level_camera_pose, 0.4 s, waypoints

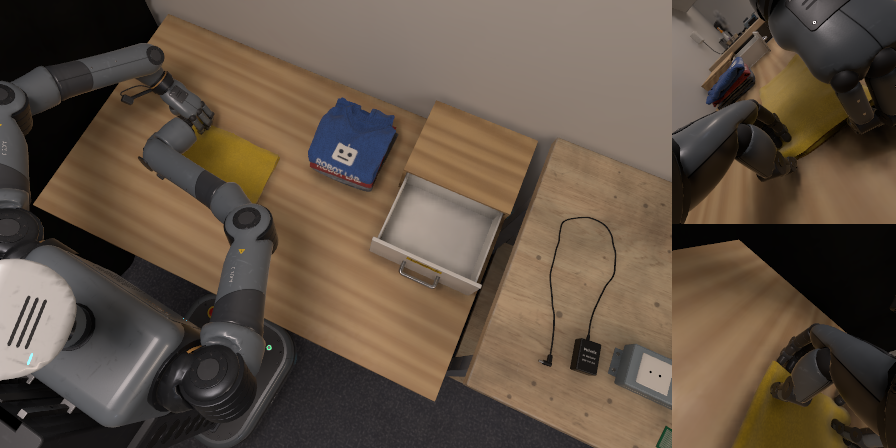R -459 1178 551, 7 100 -4, -88 7 46, 27, tips 16 24 124, 25 68 124, 6 68 124, -14 68 121. L -399 1177 667, 5 100 -4, -89 6 46, 24, tips 17 -26 123, 25 -66 125, 6 -67 124, -14 -67 121. Base. Camera 1196, 0 95 30, 100 0 0
R385795388507600496412507546027t500500500i500500500m500500500r500500500 L400794417505600496411506546024t500500500i500500500m500500500r500500500 B500500500

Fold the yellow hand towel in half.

R386795388505600496412506546016t500505500i500494500m500494500r500494500 L400795417504600496411506546011t500494500i499508500m500508500r501509500
